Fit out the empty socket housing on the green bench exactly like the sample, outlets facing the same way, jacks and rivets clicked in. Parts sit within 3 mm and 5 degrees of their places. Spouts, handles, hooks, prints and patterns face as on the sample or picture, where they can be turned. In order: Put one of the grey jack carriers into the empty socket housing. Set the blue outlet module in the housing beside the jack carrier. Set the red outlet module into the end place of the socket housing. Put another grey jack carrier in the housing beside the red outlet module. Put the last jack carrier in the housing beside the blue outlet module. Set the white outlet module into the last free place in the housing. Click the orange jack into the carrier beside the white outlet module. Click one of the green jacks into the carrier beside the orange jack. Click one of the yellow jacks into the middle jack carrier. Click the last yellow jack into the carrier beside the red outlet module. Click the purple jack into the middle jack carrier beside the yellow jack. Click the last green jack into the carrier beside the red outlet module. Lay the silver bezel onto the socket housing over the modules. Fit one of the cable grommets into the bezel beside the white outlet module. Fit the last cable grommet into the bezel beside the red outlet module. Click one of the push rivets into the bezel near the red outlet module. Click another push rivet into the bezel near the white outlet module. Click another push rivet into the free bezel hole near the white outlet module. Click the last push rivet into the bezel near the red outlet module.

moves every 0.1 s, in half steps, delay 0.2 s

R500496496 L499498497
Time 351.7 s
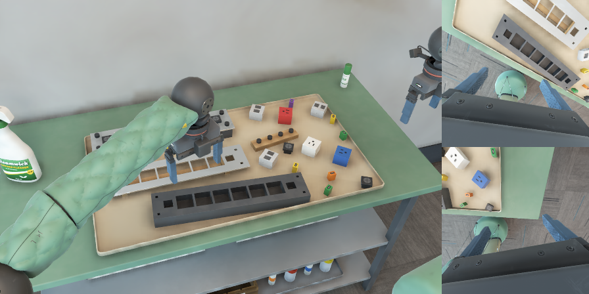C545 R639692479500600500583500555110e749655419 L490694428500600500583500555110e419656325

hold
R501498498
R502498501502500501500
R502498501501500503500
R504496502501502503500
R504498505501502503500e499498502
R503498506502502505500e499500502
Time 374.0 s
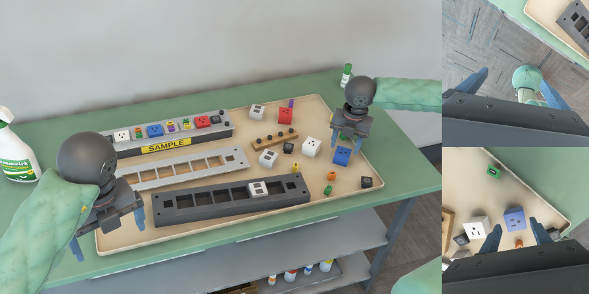C545 R599736489500600500591500459059e720671454 L453675365500600500583500555110e410667256

R497520496
R499524497
R501520498
R501514498
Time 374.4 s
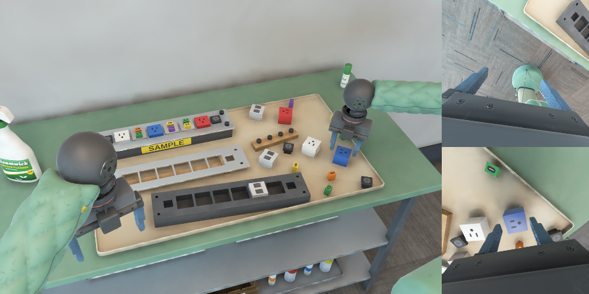C545 R599739489500600500591500459059e720672454 L453675365500600500583500555110e410667256

hold
R501500498
R501498498500500500472
hold
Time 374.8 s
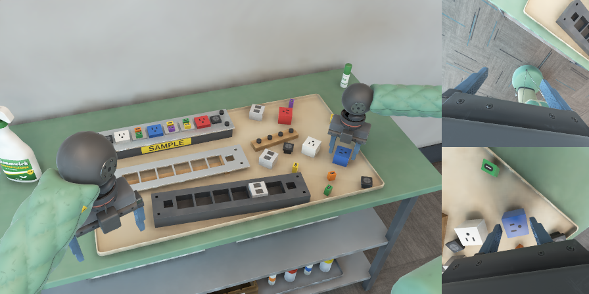C545 R599742489500600500591500459059e720673455 L453675365500600500583500555110e410667256

hold
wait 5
R501492498
R501478498
R499462497500498500500e495484502
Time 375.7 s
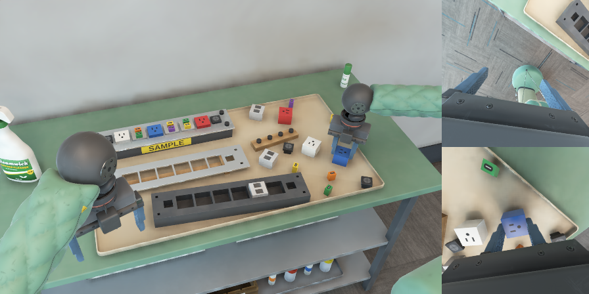C545 R599742489500600500591500459044e720673455 L453675365500600500583500555110e410667256

R496446495500486500500e492480503
R492436494500474500500e487476504
R483438489500466500500e480472508
R474446484500462500500
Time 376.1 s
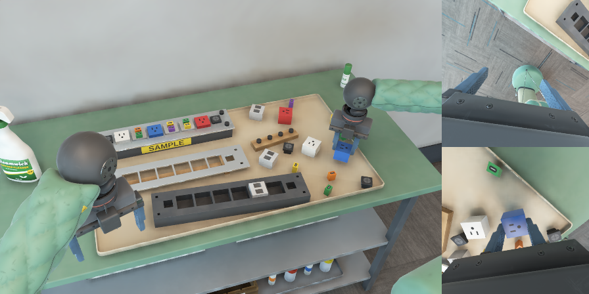C545 R599735489500600500593500463044e720671454 L453675365500600500583500555110e410666256

R460456477500460500500
R453470473500460500500
R446482470500460500500
R444492469500460500500
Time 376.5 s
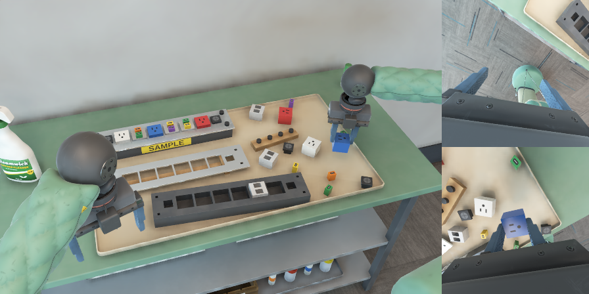C545 R593724486500600500599500489044e716666455 L453675365500600500583500555110e410667256

R444496469500460500500e443476527
R444498469500460500500e442474526
R444496469500460500500e442476524
R446496470500460500500e442484524
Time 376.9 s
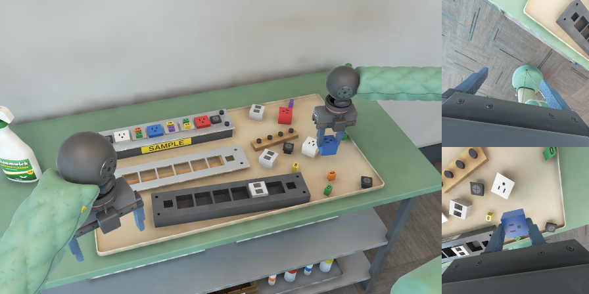C545 R582723480500600500598500518044e706661460 L453675365500600500583500555110e410666256

R444496469499460502500e441486523
R444498469499460502500e439486522
R446498470500460500500
R446498470502460501500
